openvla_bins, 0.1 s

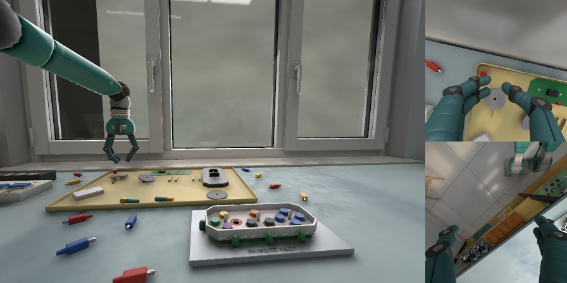R 369 -51 -35, 0 99 10, -83 -6 56, 126, tips 0 -75 146, 12 74 147, -12 74 147. L -326 60 614, -5 98 20, 97 0 26, 18, tips 0 18 145, 12 -17 146, -12 -17 147. Base. Head 34 6. Camera 183, 0 -100 -10

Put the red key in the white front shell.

128 128 128 128 128 128 255 128 128 128 128 128 128 128 128 128 127 128 128 130 151 132 36 128 128 128 128 128 128 128 128 128 128 128 128 128 128
